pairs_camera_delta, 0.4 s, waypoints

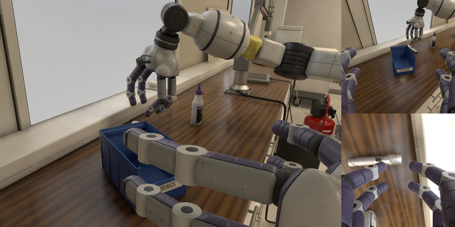R -94 -34 1011, -31 84 44, -73 -51 45, 55, tips 29 -40 235, 29 40 234, -29 40 234, -29 -40 234. L 67 57 352, -44 -20 87, 89 -3 45, 202, tips 29 117 235, 29 -117 234, -29 -117 234, -29 117 234. Camera 432, 4 -94 -35

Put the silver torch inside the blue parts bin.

R: position x=-31 y=+53 z=+1 rotation rx=-0.2 ry=+3.1 rz=-6.8 grip=+1 thumb thumb_x=+0 thumb_y=+0 thumb_z=+0 index index_x=+0 index_y=+0 index_z=+0 middle middle_x=+0 middle_y=+0 middle_z=+0 ring ring_x=+0 ring_y=+0 ring_z=+0 | L: position x=+1 y=+0 z=+0 rotation rx=+0.1 ry=+0.3 rz=+0.1
